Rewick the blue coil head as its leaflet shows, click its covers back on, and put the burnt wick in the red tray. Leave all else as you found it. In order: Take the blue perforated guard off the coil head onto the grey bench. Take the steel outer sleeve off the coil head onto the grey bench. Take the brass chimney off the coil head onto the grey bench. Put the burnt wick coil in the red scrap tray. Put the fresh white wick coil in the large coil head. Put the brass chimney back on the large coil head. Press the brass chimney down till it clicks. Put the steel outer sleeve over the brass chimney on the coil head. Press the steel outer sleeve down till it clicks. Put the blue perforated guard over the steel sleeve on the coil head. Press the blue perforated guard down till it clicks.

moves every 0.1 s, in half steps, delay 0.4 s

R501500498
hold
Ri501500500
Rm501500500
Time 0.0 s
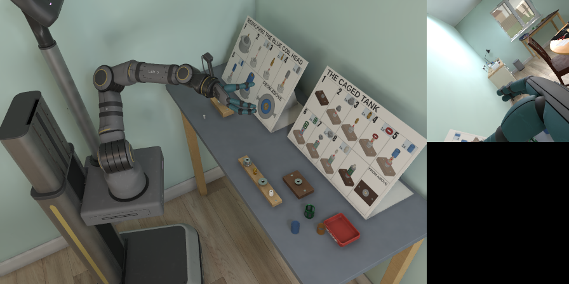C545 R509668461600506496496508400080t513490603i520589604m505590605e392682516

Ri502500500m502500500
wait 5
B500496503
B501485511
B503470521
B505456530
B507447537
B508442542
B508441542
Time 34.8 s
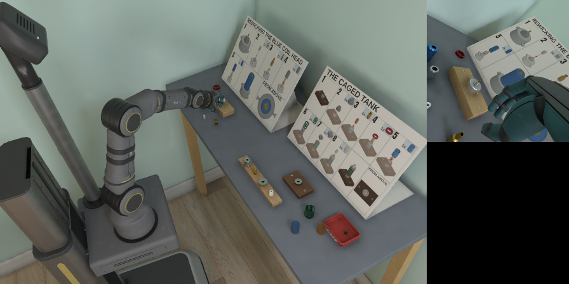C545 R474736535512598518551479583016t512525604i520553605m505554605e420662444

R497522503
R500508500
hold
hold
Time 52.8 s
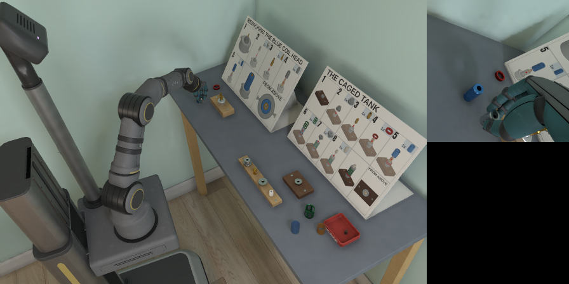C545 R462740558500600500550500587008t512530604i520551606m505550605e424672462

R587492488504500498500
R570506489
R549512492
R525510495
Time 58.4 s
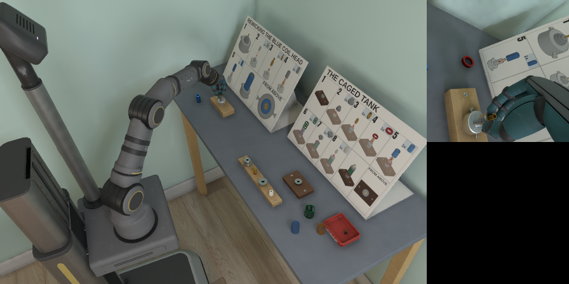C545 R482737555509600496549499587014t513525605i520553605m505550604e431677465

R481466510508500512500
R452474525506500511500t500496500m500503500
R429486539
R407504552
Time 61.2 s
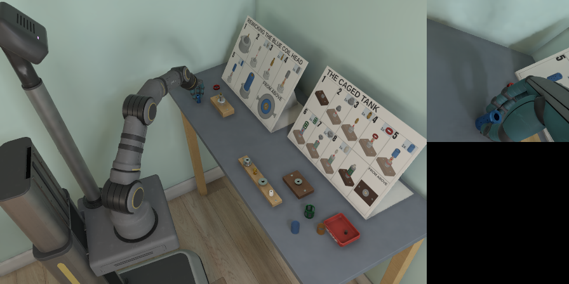C545 R458750569500600500549500587014t513524605i521550606m506550606e424681472

R501482498
R501464498
R501436498
R503414497
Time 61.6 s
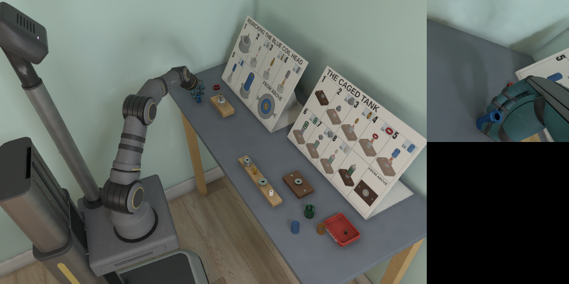C545 R458750569500600500549500587012t513525604i520550605m505550605e424681472

R516402490
R537406479501500498500
R568432461
R590460448503500500500
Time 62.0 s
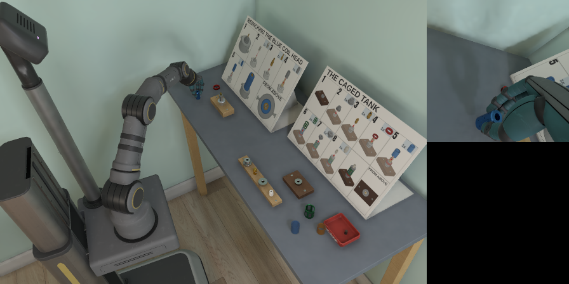C545 R458741569500600500549500587012t513525604i520550605m505550606e424680471

R602484443503500500500
R598496445504500498500
R576508458
R553514469
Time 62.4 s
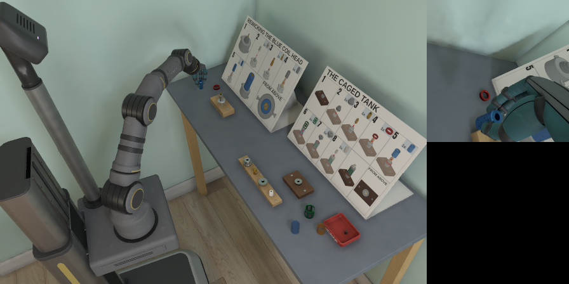C545 R467728564501600501549499587012t513525604i520550605m505550606e427677466

R527512484
hold
hold
hold
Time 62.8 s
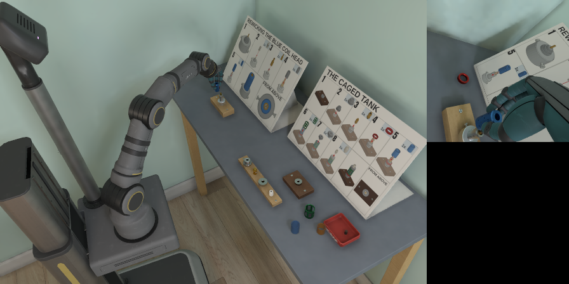C545 R481729557501600503549497587012t513525604i520550605m505550606e433676462

R501498498498500499500
R500500500497500497500
R500500500494500498500
R502502501
R502506501
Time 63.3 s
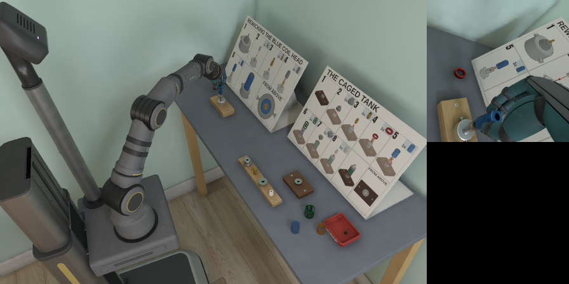C545 R483730556502600503549497587012t513525604i520550605m505550606e433676462

R501514498
R500522497
R500528497
R501530498t500511497m500494497
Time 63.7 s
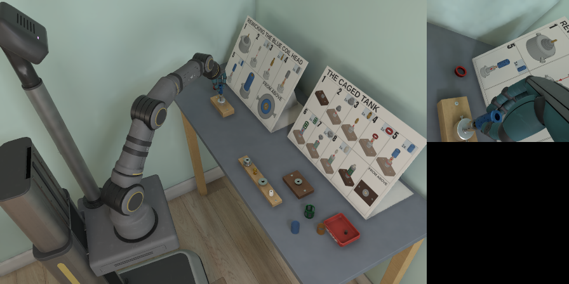C545 R483730556503600500549499587012t513525604i520550605m505550606e433677463

R501532498t500508498i499496499m500495498
R501528498t500503499i500499499m500498499
R501524498t500499500i500501500m500501500
R501514498t500499500i500501500m500502500
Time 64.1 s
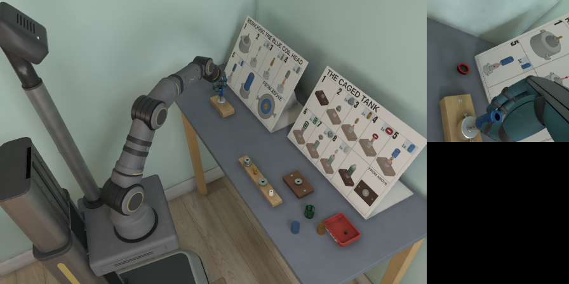C545 R483735556503600500549499587012t513525604i520550605m505550606e434677464

Rt500499500i500502500m500502500
Rt500498500i500503500m500502500
Rt500497500i500504500m500503500
R500492497i500504500m500504500
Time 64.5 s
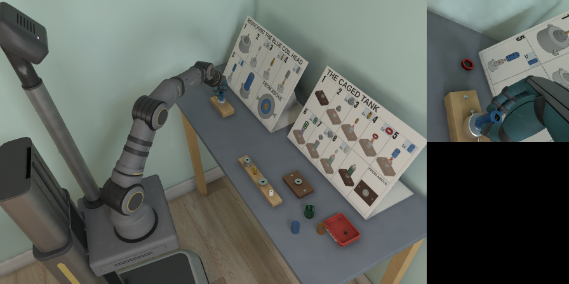C545 R483739556503600500549499587015t513524605i520551605m506552606e434678464

R500484497t501500500
R501478498t500501500
R501476498
R501476498
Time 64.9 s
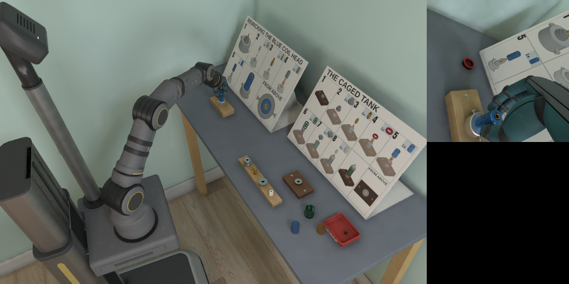C545 R483739556503600500549499587021t513521605i520555605m506555606e434678464

R500478497t500504500i500497500m500496499
R501486496500500503500t500506500i500495500m500494499
R501496493500500506500m500494500
Rt500505500i499495500m500495500
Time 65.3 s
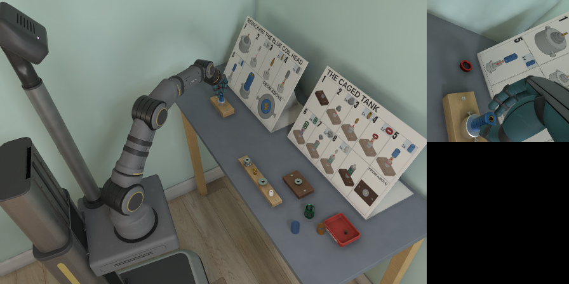C545 R483736556503600500549498587022t513522605i520556605m506557606e434678464

Rt500505500i499495500m500496500
Rt500504499i499498499m500498499
Rt500502500i500498500m500498500
Rt500503499i500499500m500499500
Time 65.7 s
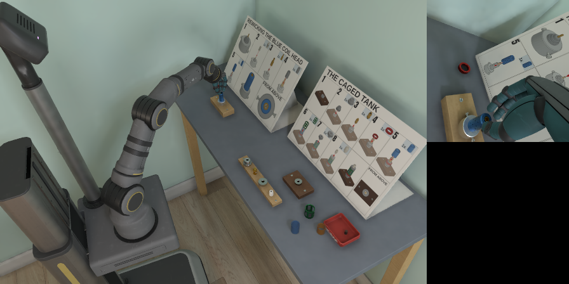C545 R483734556501600500549499587010t513528605i520551605m506550605e434677463

Rt499500500
R501504498t500502499m500499499
R501510498t500499500m499500500
R501516498
R501520496t500499501m500500501
R501526496i501500501
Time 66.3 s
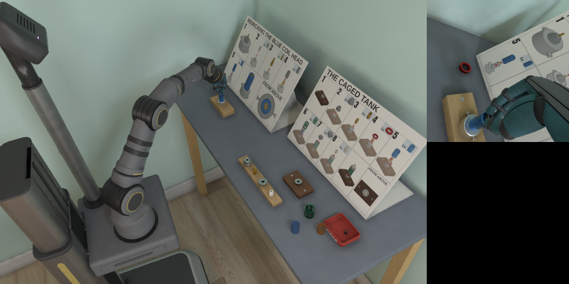C545 R483734555500600500549500587003t513532604i520547605m506547605e434677463

R501530496i501501501
Rm500501501
Rm500502501
Ri501503501
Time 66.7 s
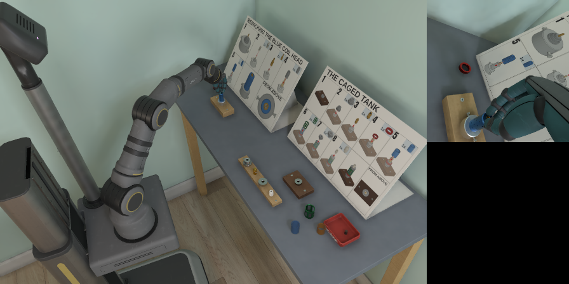C545 R483735556501600501549498587002t513531604i519546605m505546605e434677463

Rm500503501
hold
Rt500498499i501506501m500506501
R501520496t500492499i501512501m500512501
R501512496t500490499i501514501m500513501
R501504498t500492500i501514502m501512501
R503496500t500498501i501514503m500505501
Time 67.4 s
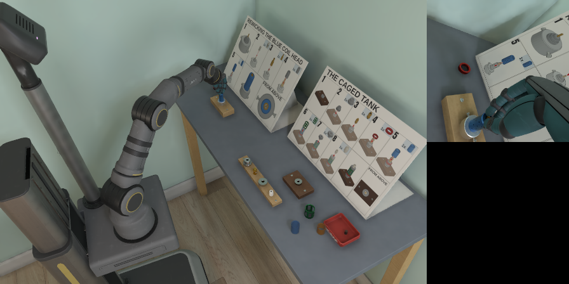C545 R483735556501600502549497587002t513532605i520546605m505546605e434677463

R503492500m500498500
R501486498i500498500m500495500
R500478494501500498500t500501500i499493499
R498468490505500497500t500496500i499498499m500502500
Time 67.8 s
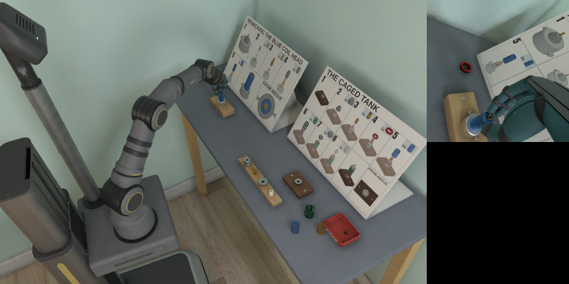C545 R483736555500600501549499587022t513523604i520556605m506559605e434678463

R494452482515500492500t500491500i500506500m500509500
R491440471522500487500t500486500i500513500m500514500
R487434463529500482500t500486500i500513500m500513500
R486434458533500481500m500509500
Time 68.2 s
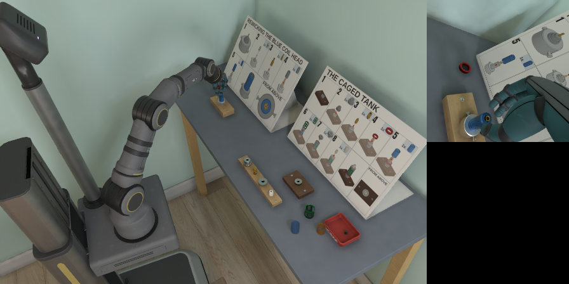C545 R483733555501600501549499587019t513524605i520557606m506555605e434676462

R486440461531500479500
R488448465527500484500
R491462474519500487500
R494474482512500492500
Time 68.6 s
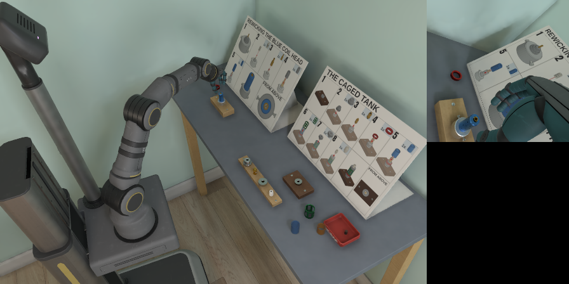C545 R481724551509599514549484586047t513510605i520570605m506569605e428667452

hold
R501494496
hold
hold
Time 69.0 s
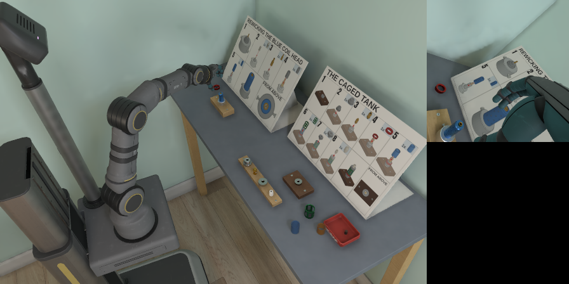C545 R480715546518594529546466582053t513506605i520572605m506572605e422662443

hold
hold
hold
hold
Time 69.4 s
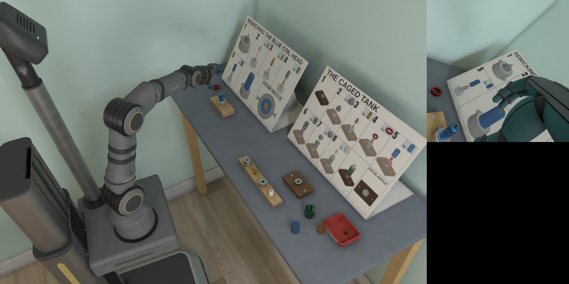C545 R479714546519593531546464581053t513506605i520572605m506572605e422662443

hold
hold
hold
hold
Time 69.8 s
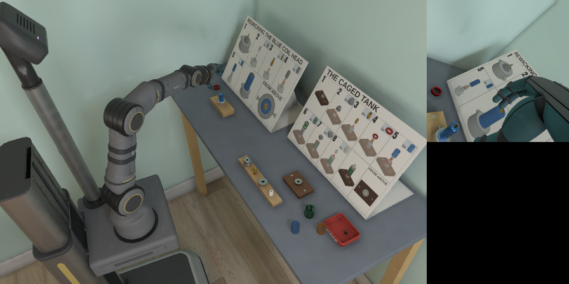C545 R479714546519593531546464581053t513506605i520572605m506572605e422662443

hold
hold
hold
hold
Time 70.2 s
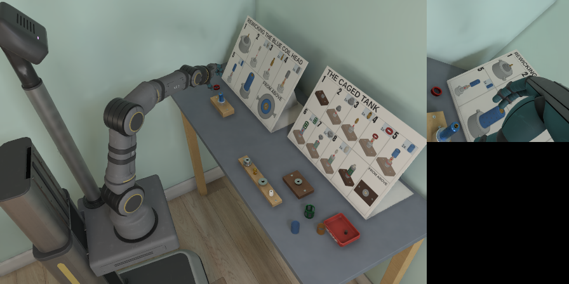C545 R479714546519593531546464581053t513506605i520572605m506572605e422662443

done
